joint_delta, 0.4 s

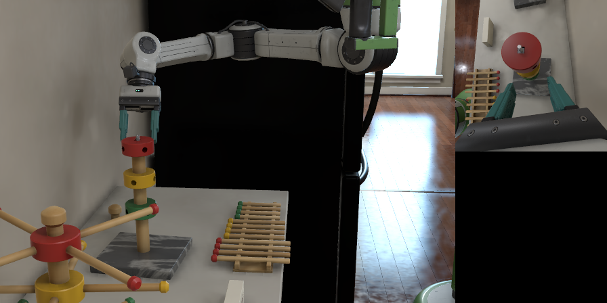R joints 60 89 -94 81 -62 68 -63, 880 -47 280, 14 52 -84, 98 -22 2, 61. Torso joints 452. Base. Camera 1017 1441 671, -22 -93 -28, -97 23 -1

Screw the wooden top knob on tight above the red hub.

R441507435369417566280495 B500500500
